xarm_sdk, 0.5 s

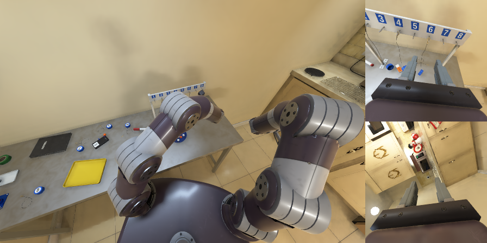R 443 -461 333, 36 -91 -19, 14 25 -96, 46. L 579 16 270, 79 44 -43, 49 -87 0, 45. Base. Head 9 51. Camera 17 10 779, 62 9 -78, 15 -99 0
right.set_servo_cartesian([443.2, -461.2, 332.8, -101.0, 12.7, -160.8])
right.set_gripper_position(412)
left.set_servo_cartesian([579.4, 15.8, 269.8, 179.8, -64.3, 29.2])
left.set_gripper_position(407)
base.move(0.0, 0.0, 0.0)
head.move(8.5, 51.2)

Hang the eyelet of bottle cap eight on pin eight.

right.set_servo_cartesian([443.5, -461.2, 332.7, -101.0, 12.7, -160.8])
left.set_servo_cartesian([566.9, 32.4, 264.6, 190.8, -63.0, 15.8])
head.move(8.4, 51.2)
